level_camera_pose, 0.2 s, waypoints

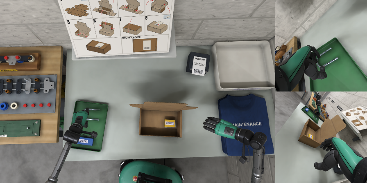R 384 1043 19, -16 97 20, -93 -21 30, 60, tips 15 9 124, 21 84 125, 4 85 125, -13 85 122, -28 87 109. L -293 1163 76, 0 100 -1, -6 -1 -100, 19, tips 17 -24 106, 17 -71 107, 6 -44 74, -10 -40 66, -22 -39 60. Base. Camera 1211, 0 98 20, 100 0 0
R596761255484597520407479530060t500500500i500500500m500500500r500500500l500500500 L427791269500600499494499400019t500500500i500500500m500500500r500500500l500500500 B500500500

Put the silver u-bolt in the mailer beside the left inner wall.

L427792269500600499494499400018t501501500i500504500r500500501
